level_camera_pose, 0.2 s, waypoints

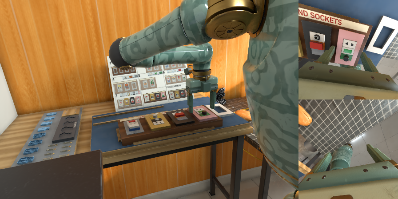R 693 294 825, 0 100 0, 99 0 -12, 110. L 179 328 756, 1 100 0, 97 -1 23, 81. Base. Camera 408, -3 34 94, 100 8 0
R673574456500600500599500488110 L545582439501600500597499523081 B500500500

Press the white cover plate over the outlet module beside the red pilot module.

R674574456 L560578454500600500597500524081
